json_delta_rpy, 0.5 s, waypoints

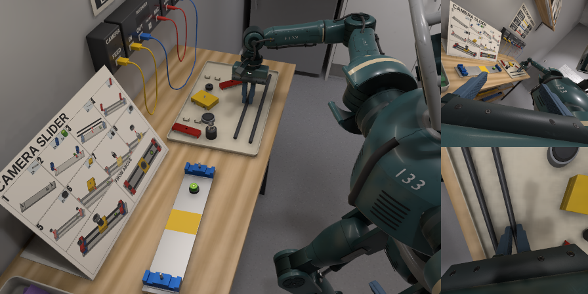R 244 -563 20, 6 15 -99, 92 -39 0, 11. L 307 243 307, 19 -97 -13, -88 -22 42, 110. Base. Camera 482 395 792, -11 -69 -71, -99 15 0

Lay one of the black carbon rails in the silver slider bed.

{"right": {"position": {"x": 4.1, "y": 6.1, "z": 39.8}, "rotation": {"roll": -0.1, "pitch": -0.5, "yaw": 0.0}, "grip": 0.00}, "base": {"forward": 0.1, "left": 0.1, "turn_left": 0.0}}
